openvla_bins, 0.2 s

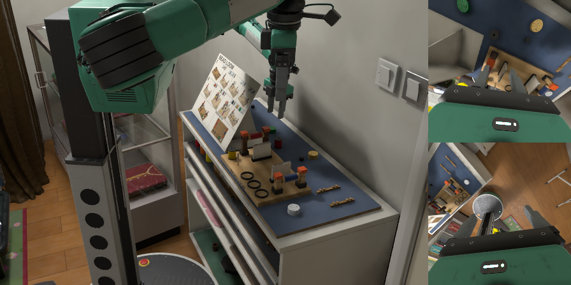R 140 -123 935, 2 87 49, -14 49 -86, 110. L 226 -111 1646, -3 85 52, 56 44 -70, 46. Base. Camera 911, -2 -87 -49

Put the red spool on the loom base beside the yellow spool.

128 128 128 128 128 128 255 140 130 155 121 139 147 107 128 128 128
